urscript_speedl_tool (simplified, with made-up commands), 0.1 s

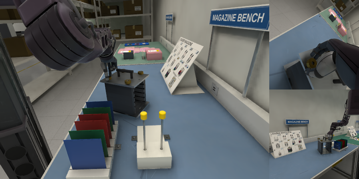R -131 232 636, 1 100 -1, -5 1 100, 33, tips 13 16 105, 20 62 105, 5 62 105, -8 33 55, -18 33 50. Base. Camera 415, -2 43 90, 100 6 0

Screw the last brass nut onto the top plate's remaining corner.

speedl(in_tool([-0.002, -0.008, -0.005, 0.00, 0.01, -2.07]), a=5)
rq_move(150)
set_thumb([0.000, 0.000, 0.000])
set_index([0.000, 0.000, 0.000])
set_middle([0.000, 0.000, 0.000])
set_ring([0.000, 0.000, 0.000])
set_little([0.000, 0.000, 0.000])
set_base([0.000, 0.000, 0.00])
